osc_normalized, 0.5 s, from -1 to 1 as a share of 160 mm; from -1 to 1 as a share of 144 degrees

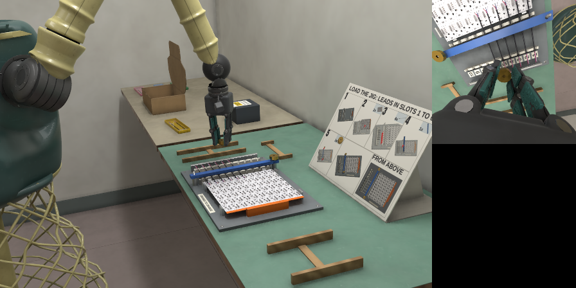R 521 -470 123, 2 0 -100, -42 91 0, 24. Base. Camera -598 -1501 642, 68 65 -33, 67 -74 -7

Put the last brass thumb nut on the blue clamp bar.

[-0.567, -0.102, -0.062, -0.003, 0.000, 0.325, 0.75, 0.000, 0.000, 0.000]
